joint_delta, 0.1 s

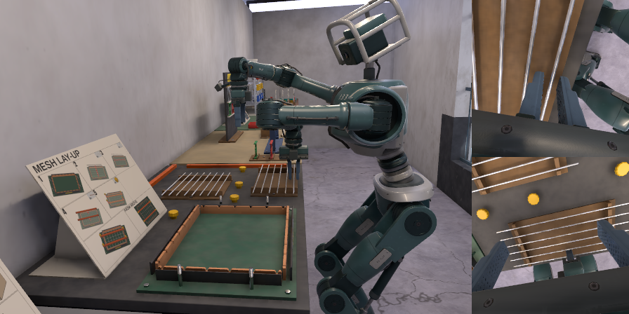R joints 113 12 -94 72 -69 98 -119, 495 -24 248, 0 0 -100, 0 -100 0, 110. L joints 93 5 -103 113 88 -77 17, 294 -46 22, 0 0 -100, -100 0 0, 18. Torso joints 317. Base. Camera 272 1407 436, 17 -96 -22, -99 -16 -5

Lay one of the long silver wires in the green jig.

R499501499501499499500500 L500500497500498503501500
